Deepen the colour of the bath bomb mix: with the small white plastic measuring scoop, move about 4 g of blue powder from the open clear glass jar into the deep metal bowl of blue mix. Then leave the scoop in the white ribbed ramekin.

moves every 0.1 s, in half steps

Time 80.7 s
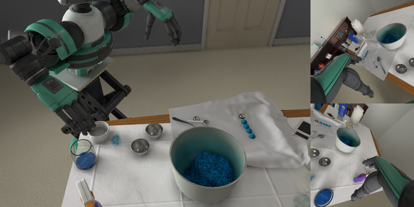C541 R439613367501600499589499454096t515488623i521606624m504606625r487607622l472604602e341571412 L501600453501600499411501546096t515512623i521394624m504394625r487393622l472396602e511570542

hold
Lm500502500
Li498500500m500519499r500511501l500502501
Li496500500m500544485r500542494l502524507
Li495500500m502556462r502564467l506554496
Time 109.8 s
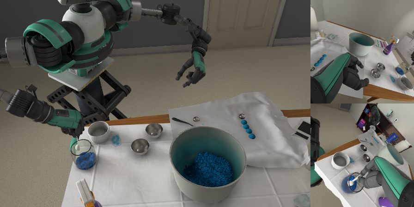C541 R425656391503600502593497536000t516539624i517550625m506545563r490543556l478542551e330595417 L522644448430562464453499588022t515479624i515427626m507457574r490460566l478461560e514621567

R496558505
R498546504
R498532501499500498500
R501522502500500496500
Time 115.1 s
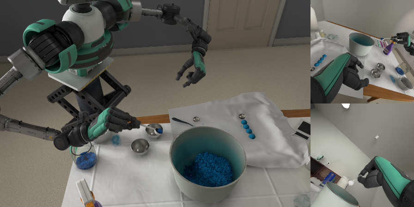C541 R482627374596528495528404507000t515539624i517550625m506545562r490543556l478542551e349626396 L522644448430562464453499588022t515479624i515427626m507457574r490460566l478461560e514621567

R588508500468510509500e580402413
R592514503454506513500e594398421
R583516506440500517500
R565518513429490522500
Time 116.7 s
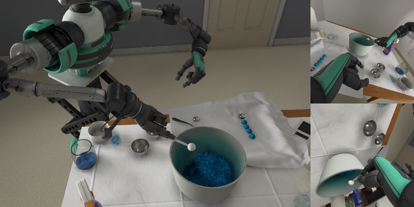C541 R506643375587538468486580558000t515539624i517550625m506545562r490543556l478542551e388586377 L522644448430562464453499589022t515479624i515427626m507457574r490460566l478461560e514622567

R500502493454482517500e519504497
R498502497477490508500
R500498500492496503500
hold
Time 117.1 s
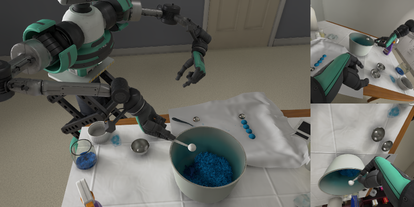C541 R506644374587538468478587544000t515539624i517550625m506545562r490543556l478542551e391587377 L522644448430562464453499588022t515479624i515427626m507457574r490460566l478461560e514621567

hold
R498498501516506495500e488522496
R498494504533512488500e477540493
R497488507556522480500
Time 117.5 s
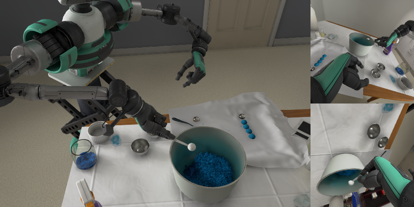C541 R506643375587538469486580559000t515539624i517550625m506545562r490543556l478542551e388591376 L522644448430562464453499588022t515479624i515427626m507457574r490460566l478461560e514622567

R498482508576530475500
R497476507590534471500
R497476507594536468500
R495474503595538470500t503516494
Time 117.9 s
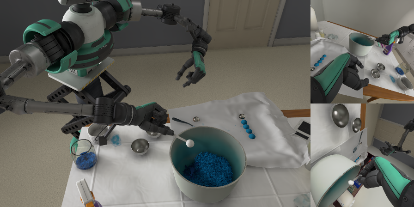C541 R505638376588539472519526595000t515539624i517550625m506545562r490543556l478542551e380599376 L522644448430562464453499588022t515479624i515427626m507457574r490460566l478461560e514622567

R491470501594540473500
R483464499594540483500
R473462498592540496500
R465460497590538507500
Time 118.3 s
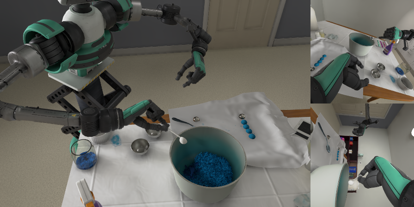C541 R500631376583550477546460579000t515539624i517550625m506545562r490543556l478542551e371604379 L522644448430562464453499589022t515479624i515427626m507457574r490460566l478461560e514622567

R459460491589536512500
R457464485588534515500
R455472479586534516500
R449482480574530519500
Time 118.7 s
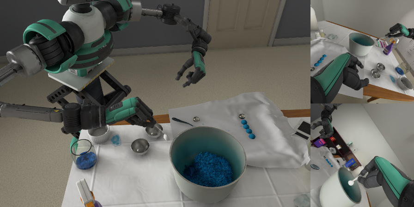C541 R490625373573568496566431529000t515539624i517550625m506545562r490543556l478542551e360606383 L522644448430562464453499589022t515479624i515427626m507457574r490460566l478461560e514622567

R441488486558522520500
R430496498533510522500
R422504507511498524500e452492536
R419508514500492526500e453494537
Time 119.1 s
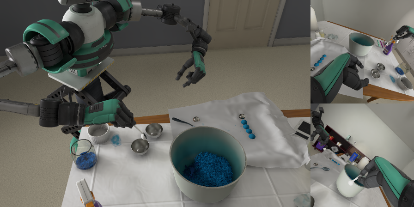C541 R474626373561579507578439512000t515539624i517550625m506545562r490543556l478542551e350604391 L522644448430562464453499589022t515479624i515427626m507457574r490460566l478461560e514622567

R419508514496490527500e455492538
R418510517494488528500e460490538
R418512517494488528500e463494538
R419512519496488527500
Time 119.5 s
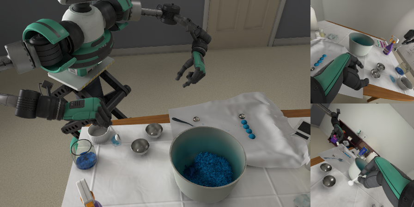C541 R456628377544590507587456520000t515539624i517550625m506545562r490543556l478542551e341602399 L522644448430562464453499589022t515479624i515427626m507457574r490460566l478461560e514621567

R419514519496488527500
R419514519494488528500
R419514519494488528500
R420516520496488527500e475490539
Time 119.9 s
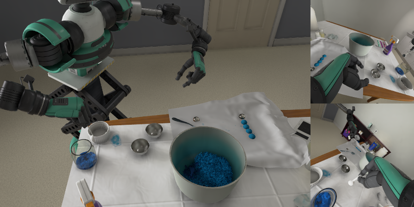C541 R438632381525597505593475528000t515539624i517550625m506545562r490543556l478542551e334599408 L522644448430562464453499589022t515479624i515427626m507457574r490460566l478461560e514621567

R423520521496488527500e480494536
R441526519496490527500e487490525
R461528518495492525500
R483526514494494520500
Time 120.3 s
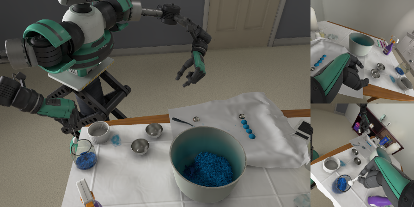C541 R426638385507600502594493534000t515539624i517550625m506545562r490543556l478542551e331597414 L522644448430562464453499589022t515479624i515427626m507457574r490460566l478461560e514622567

R497522507497496514500
R504512502
R503504501499500503500
hold
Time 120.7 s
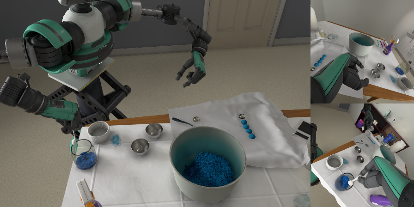C541 R426640385501600501594498535000t515539624i517550625m506545562r490543556l478542551e332595413 L522644448430562464453499588022t515479624i515427626m507457574r490460566l478461560e514622567

hold
hold
hold
R500514500
R501530497
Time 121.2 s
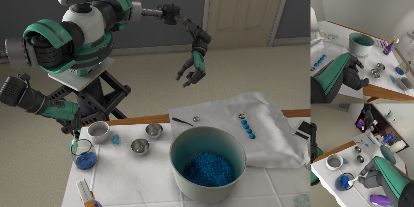C541 R427641385502600501594498535000t515539624i517550625m506545562r490543556l478542551e332595413 L522644448430562464453499588022t515479624i515427626m507457574r490460566l478461560e514622567

R500550496499500498500
R501564494e501508494
R501572494501498497500
R501570494
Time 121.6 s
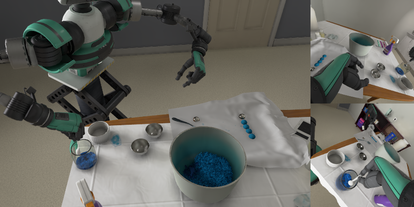C541 R427654384503600501593497535000t515539624i517550625m506545562r490543556l478542551e333596411 L522644449430562464453499588022t515479624i515427626m507457574r490460566l478461560e514621567

R498560497
R499546498
R500530500501500497500
R504518502501500494500e499512498
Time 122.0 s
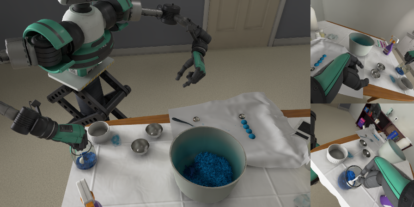C541 R427665383504600502593496536000t515539624i517550625m506545562r490543556l478542551e334596409 L522644448430562464453499588022t515479624i515427626m507457574r490460566l478461560e514621567

R508508505502500489500
R510502505503500486500t504516494i503483493
R509498506506502487500
R508498509506502484500
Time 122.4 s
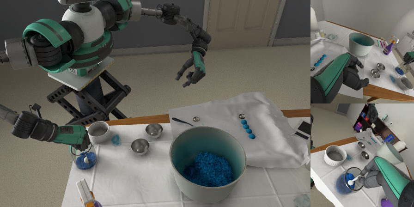C541 R429666384513599505593487535000t516539624i517550625m506545562r490543556l478542551e333599410 L522644448430562464453499588022t515479624i515427626m507457574r490460566l478461560e514621567

R505498508505500482500
R501498509507498481500
R494498506509500480500
R489498505511500476500
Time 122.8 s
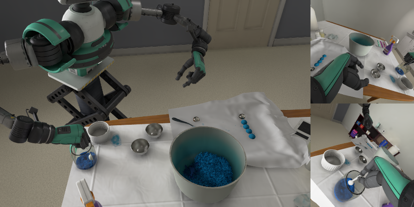C541 R430665386526596509590472534000t516539624i518549625m506545562r490543556l478542551e331603414 L522644448430562464453499588022t515479624i515427626m507457574r490460566l478461560e514621567

R483496499510500472500e483544537
R478492495512500471500e486550537
R476490492513500468500e490544533
R473488491513500465500e495534525
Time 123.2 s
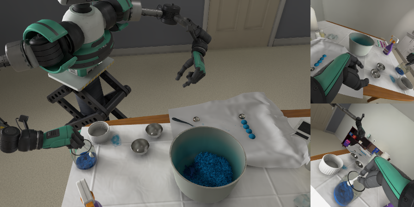C541 R427663386547587517581450531000t516539624i518549625m506545562r490543556l478542551e328612421 L522644448430562464453499589022t515479624i515427626m507457574r490460566l478461560e514621567

R472490490513500465500e496522517
R470488491514498467500e500516507
R470486491514498467500e502508499
R470484491514500467500e501496494
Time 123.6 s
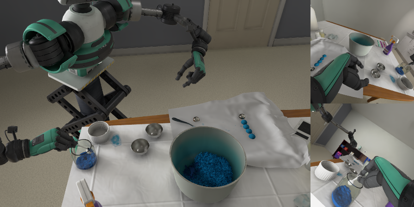C541 R421660384567570525565428525000t516539624i518549625m506545562r490543556l478542551e327616423 L522644448430562464453499588022t515479624i515427626m507457574r490460566l478461560e514621567

R470480491513500465500e502492489
R473478491513500465500e505494485
R476474492513500465500e507496481
R480474494514500467500e506500484
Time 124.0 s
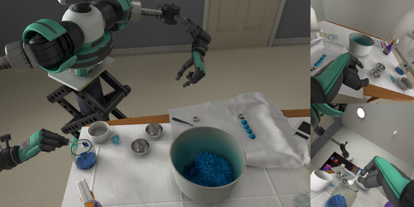C541 R416654382583547530544412517000t516539624i518549625m506545562r490543556l478542551e328614421 L522644448430562464453499588022t515479624i515427626m507457574r490460566l478461560e514621567

R485476495512498474500e506502487
R491484497507498481500e506500487
R496492498503500491500
hold
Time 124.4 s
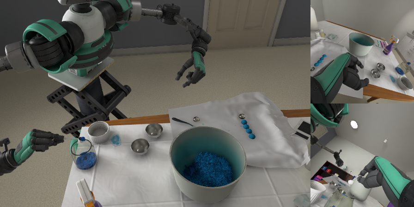C541 R413650381589533533530405512000t516539624i518549625m506545562r490543556l478542551e329615418 L522644448430562464453499589022t515479624i515427626m507457574r490460566l478461560e514622567

hold
hold
hold
R511492498502502499500
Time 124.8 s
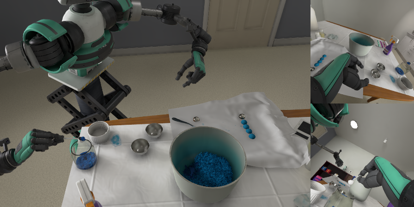C541 R413650381589533533530405512000t516539624i518549625m506545562r490543556l478542551e329615418 L522644448430562464453499588022t515479624i515427626m507457574r490460566l478461560e514621567

R524482497501504497500
R543468494500508496500
R560456490501510494500
R568450487503512493500e502506496
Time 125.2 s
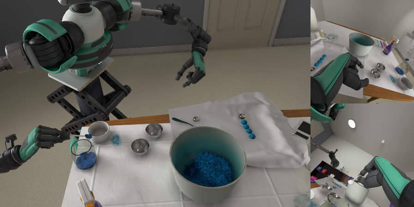C541 R422644379591530529528405510000t516539624i518549625m506545562r490543556l478542551e330615418 L522644448430562464453499588022t515479624i515427626m507457574r490460566l478461560e514621567

R571450488501514494500e504510495
R576454489502514496500e508516490
R582458490502516496500
R592468491501518497500
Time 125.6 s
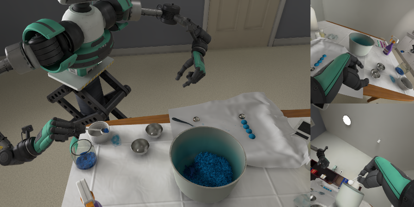C541 R439634377594526520526404505000t516539624i518549625m506545562r490543556l478542551e331618415 L522644448430562464453499588022t515479624i515427626m507457574r490460566l478461560e514621567

R597476492499520498500
R601482495499520498500e529530464
R603484494500520500500e536538463
R604486492498520501500t505517493i502485493e547544458
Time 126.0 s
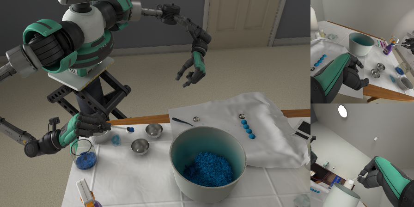C541 R460629374596526508526403501000t516539624i518549625m506545562r490543556l478542551e338623407 L522644448430562464453499588022t515479624i515427626m507457574r490460566l478461560e514621567

R601486495496518500500
R586492497489514502500
R569494501486510504500e544502458
R562498501483510504500e543454441
